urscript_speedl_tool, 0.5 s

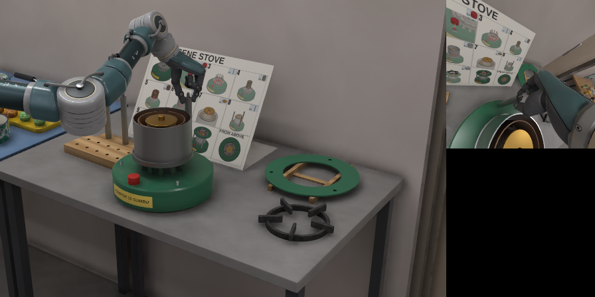R -84 616 1717, 0 100 0, 92 0 40, 5, tips 15 33 124, 16 61 125, 6 45 62, -10 43 56, -22 41 51. Base. Camera 840, 0 40 91, 100 -1 0

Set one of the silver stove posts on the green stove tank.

speedl(in_tool([-0.001, 0.000, 0.017, 0.00, 0.00, 0.00]), a=5)
rq_move(255)
set_thumb([0.000, 0.000, 0.000])
set_index([0.000, 0.000, 0.000])
set_middle([0.000, 0.000, 0.000])
set_ring([0.000, 0.000, 0.000])
set_little([0.000, 0.000, 0.000])
set_base([0.000, 0.000, 0.000])
